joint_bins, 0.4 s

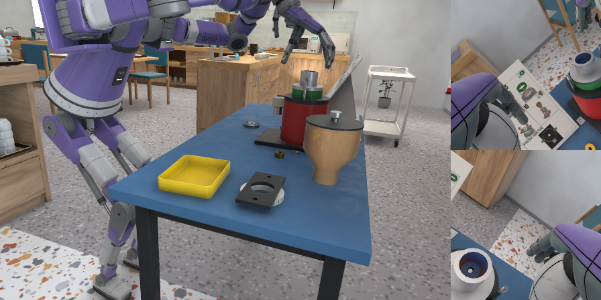R joints 133 10 -83 66 -114 79 -126, 671 27 995, -1 0 -100, 100 7 -1, 96, tips 15 -12 123, 21 106 124, 4 106 125, -12 107 122. L joints 108 53 -32 104 69 -105 27, 541 276 1063, -1 0 -100, -99 14 0, 29, tips 15 -17 124, 15 -76 125, 7 -44 74, -10 -40 66. Torso joints 314. Base. Camera 844 -873 1057, -38 86 -34, 91 42 4

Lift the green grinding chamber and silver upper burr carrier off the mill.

120 95 120 99 120 118 137 255 128 128 128 128 128 128 128 128 128 128 128 128 128 128 128 128 128 128 128 76 128 128 128 128 128 128 128 128 128 128 128 128 128 128 128 128
